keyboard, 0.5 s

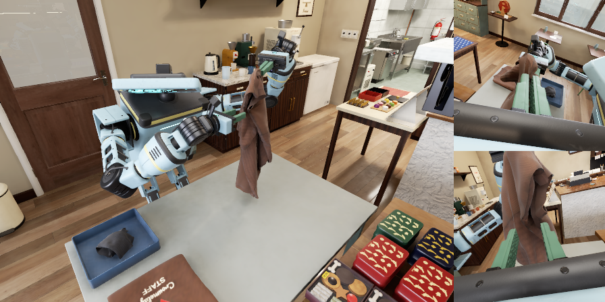R 39 343 829, 68 3 74, 74 0 -68, 36. L 128 220 936, -54 26 -80, -83 0 56, 4. Base. Camera 1649, 0 51 86, 100 0 0

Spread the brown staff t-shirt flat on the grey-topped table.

R> d7 f4 w18 e3 x13 L> x1
